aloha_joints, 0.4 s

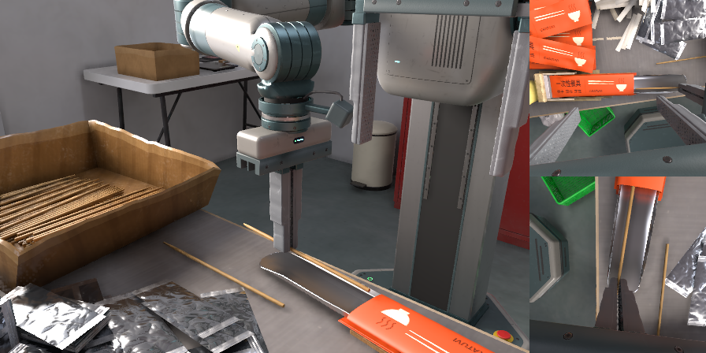R joints 86 7 -92 79 87 -85 -11, 641 53 37, 1 2 -100, 99 -12 0, 3. L joints 106 37 -94 83 102 -97 46, 676 255 229, 0 0 -100, 0 -100 0, 128. Torso joints 582. Camera 1104 441 366, -69 -63 -36, -68 74 0
[1.847, 0.651, -1.642, 1.455, 1.776, -1.690, 0.808, 1.00, 1.509, 0.129, -1.611, 1.380, 1.515, -1.489, -0.192, 0.03, 0.582]

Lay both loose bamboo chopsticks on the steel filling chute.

[1.843, 0.652, -1.644, 1.458, 1.773, -1.686, 0.809, 1.00, 1.487, 0.125, -1.632, 1.366, 1.503, -1.459, -0.200, 0.00, 0.585]
